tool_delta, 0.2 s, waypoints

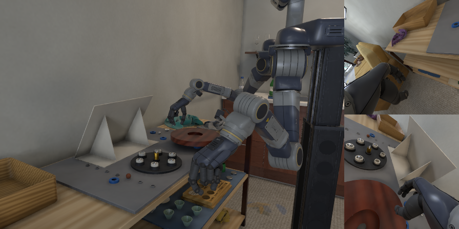R 34 323 1341, 0 100 -1, -95 0 -30, 29, tips 15 25 124, 24 69 125, 6 69 125, -10 40 66, -22 39 59. L 92 317 603, 0 100 1, 93 -1 38, 25, tips 14 -26 125, 23 -67 126, 7 -67 126, -9 -40 66, -21 -39 59. Base. Camera 455, 0 20 98, 100 -1 0

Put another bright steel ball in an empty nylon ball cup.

R435489499499499514502t500499500i500501500m500500500r500500500l500500500 L500500500t500500500r500500500l500500500 B500500500
